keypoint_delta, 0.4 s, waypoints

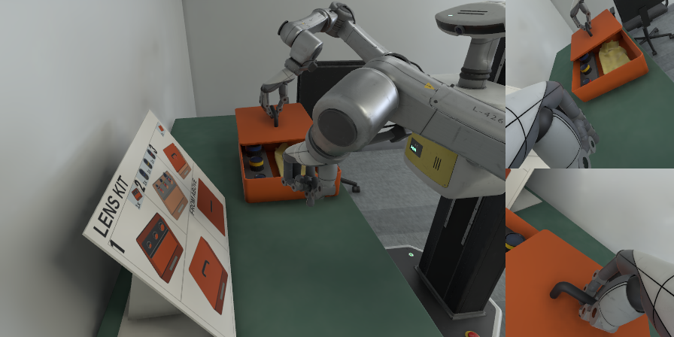R 62 348 996, 0 100 0, -100 0 -9, 0, tips 18 45 133, 25 59 135, 6 55 135, -12 63 130. L 93 328 458, 0 100 0, 35 0 -94, 0, tips 23 -48 87, 19 -51 134, 6 -47 81, -11 -44 72. Base. Camera 1300, -2 49 87, 100 3 0

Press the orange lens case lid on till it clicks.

R509495401501501499501501499t498510497i499493498m500496498r500500500 L500500499500500501500499501t500500500i500500500m500500500r500501500 B500500500
